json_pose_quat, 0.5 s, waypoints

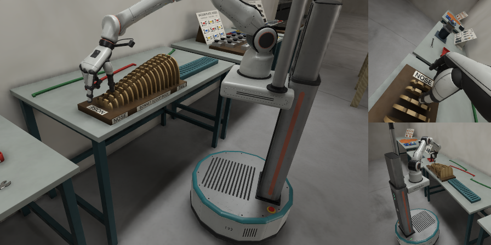R 659 435 903, -3 -3 -100, 24 97 -4, 67, tips 20 10 180, 27 137 180, 7 59 123, -14 59 89, -31 56 80. Base. Camera -23 1271 1381, 28 -81 -51, -93 -36 6
{"arm": {"position": [0.659, 0.435, 0.903], "rotation": [0.015, -0.123, -0.992, 0.019], "gripper": 0.067, "thumb": [0.020, 0.010, 0.180], "index": [0.027, 0.137, 0.180], "middle": [0.007, 0.059, 0.123], "ring": [-0.014, 0.059, 0.089], "little": [-0.031, 0.056, 0.080]}, "base": [0.000, 0.000, 0.000]}

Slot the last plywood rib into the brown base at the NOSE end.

{"arm": {"position": [0.658, 0.433, 0.902], "rotation": [0.015, -0.123, -0.992, 0.021], "gripper": 0.113, "thumb": [0.023, -0.031, 0.169], "index": [0.021, 0.148, 0.176], "middle": [0.009, 0.062, 0.106], "ring": [-0.014, 0.058, 0.093], "little": [-0.030, 0.055, 0.084]}}
